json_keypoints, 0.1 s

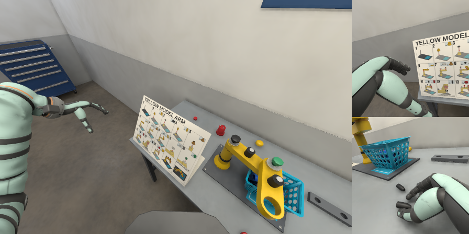R 18 -463 15, 34 74 -58, 91 -42 0, 13, tips 13 21 105, 13 57 106, 5 36 62. L 418 308 310, -3 -42 -91, -100 9 0, 81, tips 13 10 103, 18 -89 104, 3 -90 105. Base. Head 2 40. Camera 111 2 632, 72 2 -70, 3 -100 0
{"right": {"points": [-23.5, -552.1, 84.1, 3.0, -456.3, 14.8, 32.8, -470.1, 14.9], "thumb": [12.5, 21.4, 104.6], "index": [13.0, 57.4, 105.9], "middle": [5.4, 36.3, 62.2]}, "left": {"points": [421.6, 358.6, 418.6, 367.5, 312.8, 309.5, 467.7, 304.0, 309.9], "thumb": [12.7, 10.4, 103.3], "index": [17.8, -89.0, 104.3], "middle": [3.4, -89.5, 105.2]}, "base": [0.0, 0.0, 0.000], "head": [0.027, 0.699]}

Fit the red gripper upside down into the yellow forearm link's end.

{"right": {"points": [-23.5, -552.0, 86.0, 2.1, -455.8, 16.7, 33.6, -470.4, 16.8], "thumb": [12.5, 19.4, 104.6], "index": [13.0, 58.4, 105.9], "middle": [5.4, 36.4, 62.0]}, "left": {"points": [421.7, 358.7, 418.6, 367.4, 312.9, 309.6, 467.6, 304.0, 309.8]}}
